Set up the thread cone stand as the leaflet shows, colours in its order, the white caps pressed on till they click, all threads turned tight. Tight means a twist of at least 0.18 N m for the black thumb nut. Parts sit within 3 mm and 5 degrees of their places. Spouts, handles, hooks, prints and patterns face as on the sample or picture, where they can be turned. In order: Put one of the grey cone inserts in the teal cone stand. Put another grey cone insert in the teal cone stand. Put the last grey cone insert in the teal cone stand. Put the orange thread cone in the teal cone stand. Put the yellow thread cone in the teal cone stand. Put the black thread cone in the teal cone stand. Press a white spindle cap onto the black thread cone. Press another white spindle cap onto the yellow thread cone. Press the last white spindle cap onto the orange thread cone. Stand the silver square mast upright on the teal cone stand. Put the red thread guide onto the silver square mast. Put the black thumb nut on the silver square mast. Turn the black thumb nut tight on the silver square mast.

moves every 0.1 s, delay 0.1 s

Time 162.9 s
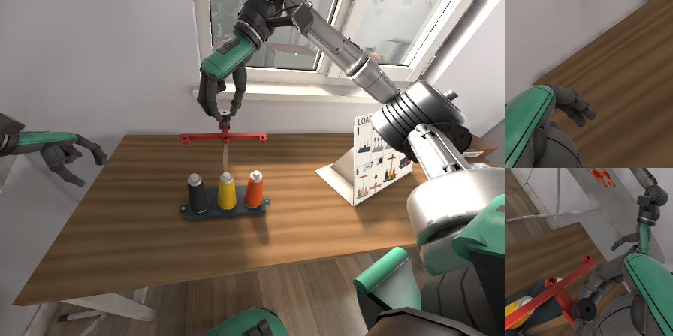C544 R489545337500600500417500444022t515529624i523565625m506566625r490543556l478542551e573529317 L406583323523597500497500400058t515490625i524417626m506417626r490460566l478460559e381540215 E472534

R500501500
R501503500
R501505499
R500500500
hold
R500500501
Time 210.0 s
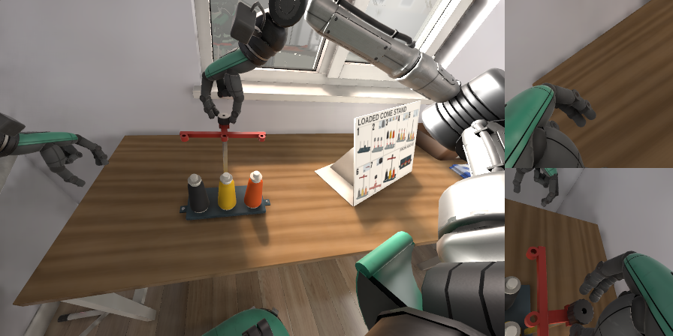C544 R487547338501600500406501533035t515522624i524573626m506571625r490541561l478540555e588522309 L406583323523597500497500400058t515490625i524417626m506417626r490460566l478460559e381540215 E472534

R500500500500441500500m500501500r500500502l500500502e475507514
R500500499500441500500r500500502
R500500499500442500500r500500502
R500500499500442500500l501500502e451498515
R500501499500445499500r500499501
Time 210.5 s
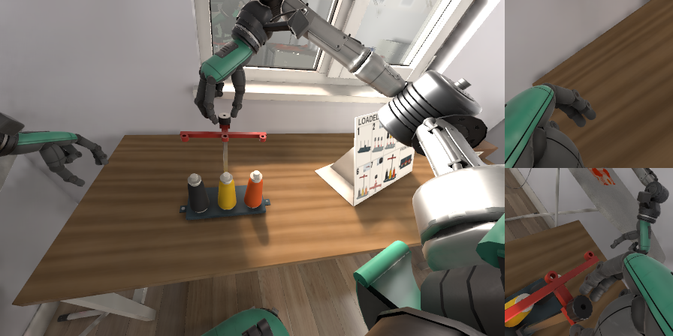C544 R488547338499600500430499429036t515522624i524573626m506572625r490541565l478540558e569525317 L406583323523597500497500400058t515490625i524417626m506417626r490460566l478460559e381540215 E472534

R500500499501464499500
R500501499500485499500r500499501
hold
hold
hold
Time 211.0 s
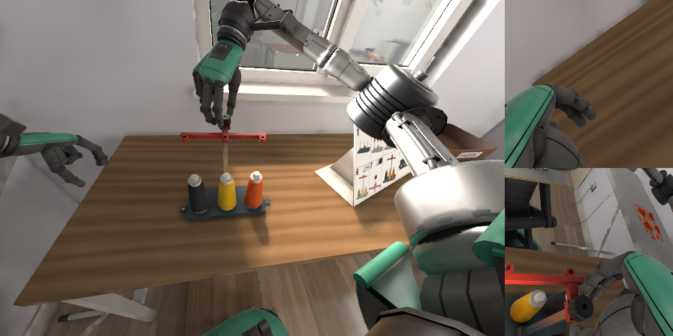C544 R488547338500600499457499410036t515522624i524573626m506572625r490540566l479539559e560525319 L406583323523597500497500400058t515490625i524417626m506417626r490460566l478460559e381541215 E472534

hold
R500500500501501500500t500506500i500493499m500495500
Rt500511500m500489500
R500499500500502500500t500507500i500494500
R500499499500503500500t500499500i499500500m500495500
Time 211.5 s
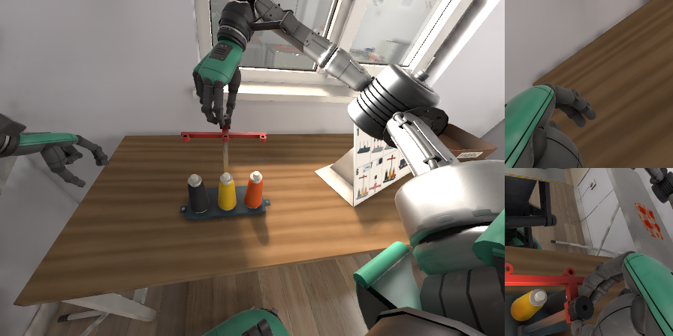C544 R488547338500600500455500411024t515528625i524568626m507564626r490540566l479539559e560525319 L406583323523597500497500400058t515490625i524417626m506417626r490460566l478460559e381541215 E472534

R500500500500505500500t500505498i499497499m500499499
R500500500500507500500t501516495i499494498m499496497r500500497l500500498
R500499500500514500500t502525492i499490497m499492496
R500499500500523500500t503525492i499488497m499490496r500500497l501500497
R501499500500537501500t503523493m500489496r500500497e535499492
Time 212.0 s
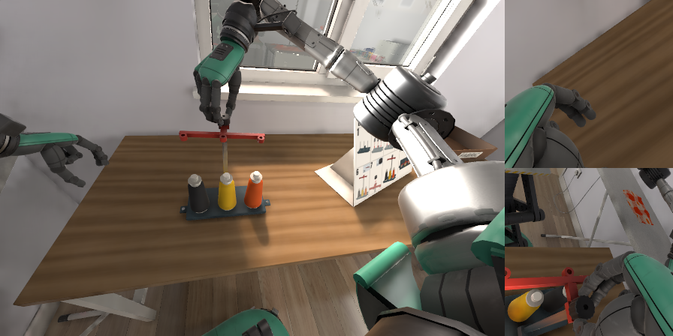C544 R488547338500600500437500422021t514530624i524567625m506564625r490540563l478540557e566525318 L406583323523597500497500400058t515490625i524417626m506417626r490460566l478460559e381541215 E472534

R501499500500549501500l501501498
R501499500500556501500r500500497l501501498
R500498499500558501500t504522492r500500497l500500498e540496482
R500498499500558501500l500500498
R500498499500558501500r500501497l500500498
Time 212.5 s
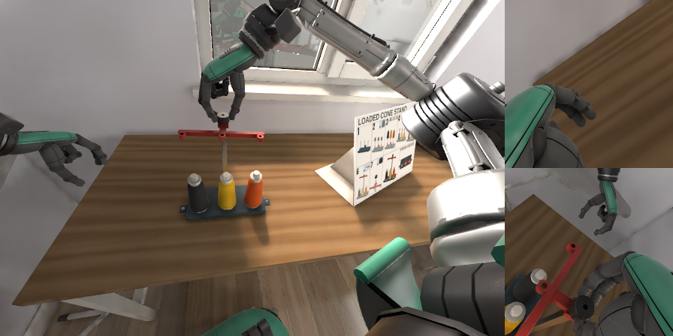C544 R488547338501600500400501495020t514530624i524567625m506564625r490540560l479540554e582524312 L406583323523597500497500400058t515490625i524417626m506417626r490460566l478460559e381540215 E472534

R499499499500558501500e510489493
R499499499500558501500i498488496r500501498l500501498
R499498499500559501500
R499498500500559501500e472479509
R498498500500559500500r500501499l500501499
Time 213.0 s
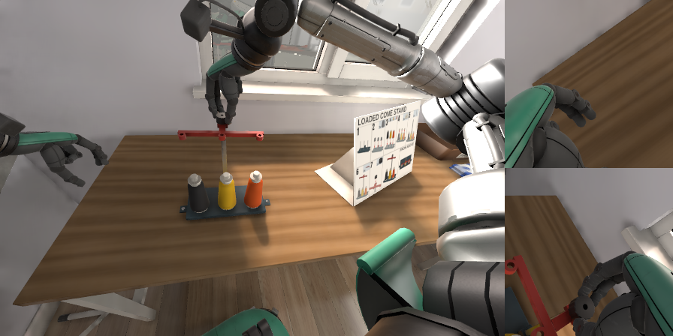C544 R488547338500600499453500588020t515530624i524567625m506564625r490541557l478541551e583517311 L406583323523597500497500400058t515490625i524417626m506417626r490460566l478460559e381540215 E472534

R499498500500555500500
R499498500501536500500e469483506
R500498500501515499500t504522492r499502499
hold
hold
